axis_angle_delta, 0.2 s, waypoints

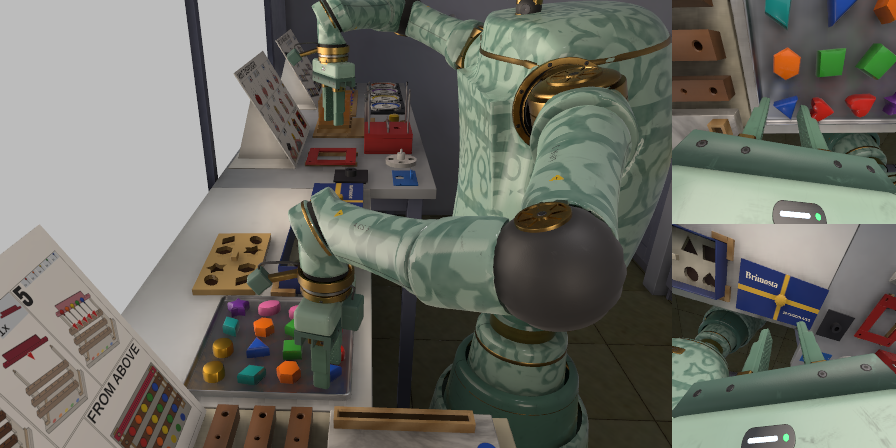R 380 -281 1072, 0 0 -100, 50 -87 0, 36. L 369 317 886, 1 0 -100, -26 -96 0, 39. Base. Camera 332 873 1367, 4 -90 -43, -100 -3 -1

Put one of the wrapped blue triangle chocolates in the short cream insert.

right position: -0.1 0.0 0.1
left position: 0.1 -0.1 0.1; gripper: 2.4
base: 0.0 0.0 0.0
